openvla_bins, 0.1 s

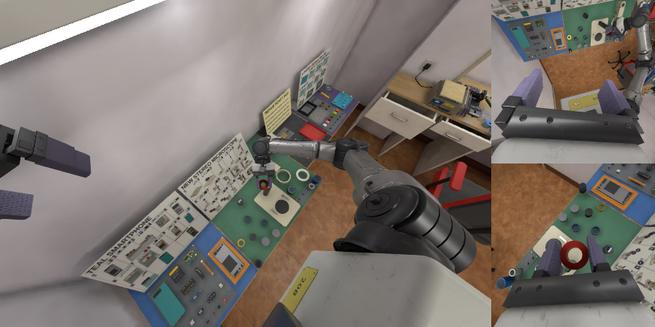R 83 95 742, 7 97 23, -100 9 -5, 44. L -277 30 230, 27 39 88, 82 -57 0, 94. Base. Camera 971, 0 -46 -89

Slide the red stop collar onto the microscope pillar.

136 122 129 127 126 125 86 128 128 128 128 128 128 255 128 128 128
